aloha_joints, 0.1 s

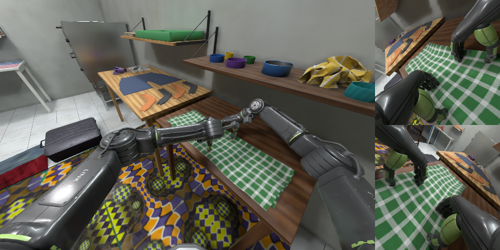R joints 73 34 -65 53 97 -68 -42, 627 -216 766, -7 5 -100, 58 82 0, 59, tips 15 10 124, 21 84 125, 4 83 124, -13 85 122, -28 87 110. L joints 80 -2 -88 75 43 -87 94, 550 -93 766, 2 -8 -100, -96 -26 0, 60, tips 15 -9 124, 21 -84 125, 4 -84 125, -13 -85 122, -28 -87 109. Torso joints 259. Base. Head 0 38. Camera 108 -1 1240, 79 0 -62, 0 -100 0
[1.404, -0.026, -1.535, 1.310, 0.753, -1.516, 1.648, 0.63, 0.015, -0.009, 0.124, 0.021, -0.084, 0.125, 0.004, -0.084, 0.125, -0.013, -0.085, 0.122, -0.028, -0.087, 0.109, 1.281, 0.590, -1.133, 0.933, 1.697, -1.189, -0.727, 0.61, 0.015, 0.010, 0.124, 0.021, 0.084, 0.125, 0.004, 0.083, 0.124, -0.013, 0.085, 0.122, -0.028, 0.087, 0.110, 0.259, 0.000, 0.000, 0.000, 0.002, 0.664]

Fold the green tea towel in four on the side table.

[1.398, -0.028, -1.535, 1.301, 0.758, -1.508, 1.642, 0.62, 0.015, -0.010, 0.125, 0.021, -0.084, 0.125, 0.004, -0.085, 0.126, -0.013, -0.085, 0.122, -0.028, -0.087, 0.109, 1.277, 0.584, -1.137, 0.921, 1.696, -1.193, -0.732, 0.63, 0.015, 0.010, 0.124, 0.021, 0.084, 0.125, 0.005, 0.086, 0.127, -0.013, 0.085, 0.122, -0.027, 0.087, 0.110, 0.258, 0.000, 0.000, 0.000, 0.002, 0.662]
